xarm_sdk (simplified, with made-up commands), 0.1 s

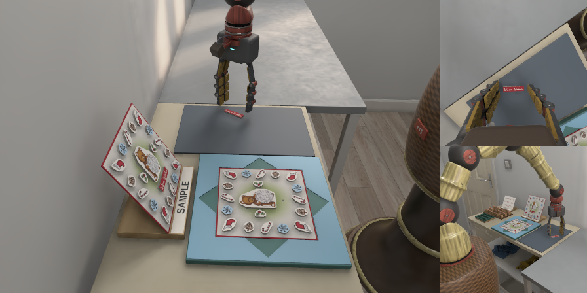R 672 -47 46, 0 0 -100, -86 50 0, 69. Camera 655 709 495, 6 -78 -63, -100 -8 0
arm.set_servo_cartesian([671.9, -47.4, 46.4, 179.7, 0.1, -120.3])
arm.set_gripper_position(443)

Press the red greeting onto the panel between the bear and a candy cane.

arm.set_servo_cartesian([672.8, -47.1, 40.8, 179.7, 0.1, -120.3])
